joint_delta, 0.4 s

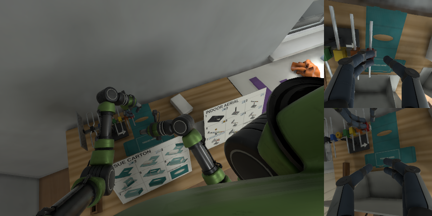R joints -11 -27 137 47 -73 98, 370 -67 1012, 43 22 -88, -3 -97 -25, 24, tips 0 -21 145, 12 20 146, -12 20 146. L joints -18 17 86 41 -85 113, 543 -21 937, 2 -7 -100, 3 -100 7, 19, tips 0 21 146, 12 -16 145, -12 -16 145. Torso joints 719. Base. Camera 88 -27 1709, 47 -18 -86, -36 -93 0

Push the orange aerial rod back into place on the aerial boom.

R499505500498496505501t500500500i500500500m500500500 L502496483503508490533t500500500i500466506m500468506 T498 B500500500
